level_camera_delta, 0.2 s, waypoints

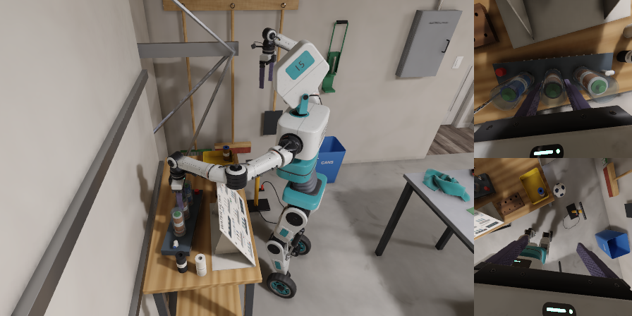R 172 564 1575, 0 100 0, 45 0 89, 128. L -264 968 1002, 0 100 0, 1 0 -100, 59. Base. Camera 1105, 0 57 82, 100 -1 0

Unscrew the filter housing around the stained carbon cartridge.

R500500500 L500499500500400500489 B500500500
